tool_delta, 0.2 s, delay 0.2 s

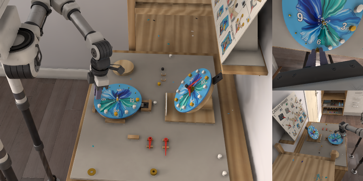R -173 1019 1024, -16 99 -6, 35 0 -94, 13. Base. Camera 1089, -1 70 72, 100 1 0

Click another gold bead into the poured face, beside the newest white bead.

R502500511500500500487 B500500500
